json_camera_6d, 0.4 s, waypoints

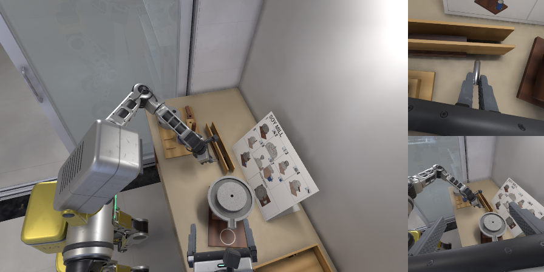R 36 211 586, -2 -50 86, 99 -12 -5, 110. L 31 114 1262, 39 46 80, 16 82 -55, 10. Base. Camera 1162, 11 -57 -81
{"right": {"position": [0.036, 0.211, 0.586], "rotation": [-0.124, -0.856, -0.501, 0.992, -0.115, -0.049], "gripper": 0.110}, "left": {"position": [0.031, 0.114, 1.262], "rotation": [0.907, -0.343, -0.243, 0.160, 0.817, -0.554], "gripper": 0.010}, "base": [0.000, 0.000, 0.000]}

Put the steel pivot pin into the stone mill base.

{"right": {"position": [0.036, 0.211, 0.586], "rotation": [-0.124, -0.856, -0.501, 0.992, -0.115, -0.049], "gripper": 0.110}, "left": {"position": [0.040, 0.117, 1.210], "rotation": [0.877, -0.456, 0.151, 0.470, 0.752, -0.463], "gripper": 0.000}, "base": [0.000, 0.000, 0.000]}
